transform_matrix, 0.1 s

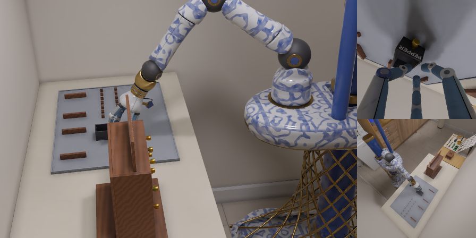R 686 -50 864, 56 3 -83, -3 100 1, 23, tips 0 -19 146, 17 10 146, -17 10 146. Base. Camera 634 1663 1871, -9 -86 -50, -99 12 -3
matrix: -0.827 -0.033 0.561 0.686 -0.021 0.999 0.028 -0.050 -0.562 0.012 -0.827 0.864; gripper: 0.023; thumb: 0.000 -0.019 0.146; index: 0.017 0.010 0.146; middle: -0.017 0.010 0.146
base: 0.000 0.000 0.000

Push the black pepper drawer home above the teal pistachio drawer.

matrix: -0.822 -0.026 0.568 0.688 -0.021 1.000 0.016 -0.050 -0.568 0.002 -0.823 0.853; thumb: 0.000 -0.018 0.146; middle: -0.016 0.009 0.146
